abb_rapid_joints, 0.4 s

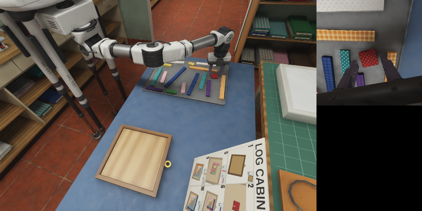R joints -1 93 -95 60 -85 88 -56, 804 337 34, 0 0 -100, 89 45 0, 50. Torso joints 592. Base. Camera 958 -429 638, -40 50 -77, 84 54 -9
MoveAbsJ [-0.7,93.2,-94.6,60.4,-84.8,87.7,-56.1], vmax, fine, tool0;
g_MoveTo 49.7;
Set_torso [591.6];
Set_base [0.0,0.0,0.0];

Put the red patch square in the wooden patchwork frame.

MoveAbsJ [-0.7,92.2,-95.3,60.5,-85.5,86.5,-56.0], vmax, fine, tool0;
